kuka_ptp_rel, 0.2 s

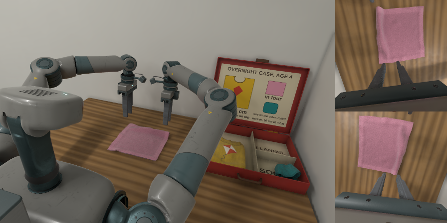R joints 115 20 -105 72 -62 95 -41, 674 -118 107, -8 0 -100, 100 0 -8, 39. L joints 117 17 -109 71 121 -92 -40, 673 94 107, -8 0 -100, -100 -1 8, 39. Torso joints 457. Base. Camera -207 -337 651, 85 21 -48, 27 -96 6

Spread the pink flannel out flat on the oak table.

R: PTP_REL {A1 -0.20, A2 -0.32, A3 -0.03, A4 -0.97, A5 -0.12, A6 0.17, A7 -0.61}
L: PTP_REL {A1 -0.13, A2 -0.25, A3 -0.11, A4 -0.78, A5 -0.01, A6 -0.12, A7 -0.52}
